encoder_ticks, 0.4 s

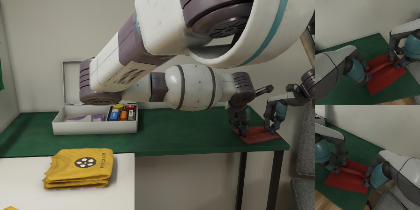R joints 34 89 -64 130 5 -37 105, 442 -370 21, 6 26 -96, 98 -21 0, 4, tips 22 38 154, 24 71 156, 9 55 93. L joints 79 13 -102 112 19 -73 102, 468 -255 21, -8 -27 -96, -97 25 1, 4, tips 21 -42 153, 23 -78 156, 8 -54 93. Torso joints 516. Base. Camera -345 500 519, 84 -41 -35, -44 -90 -1
2438,3057,1321,3530,2110,1626,3238,4,22,38,154,24,71,156,9,55,93,2942,2196,889,3322,2260,1220,3213,4,21,-42,153,23,-78,156,8,-54,93,516,0,0,2048

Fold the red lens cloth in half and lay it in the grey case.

2438,3051,1323,3520,2102,1632,3242,0,21,49,153,26,62,154,9,55,94,2939,2194,890,3322,2269,1218,3212,0,22,-48,153,25,-66,155,9,-54,93,515,0,0,2048
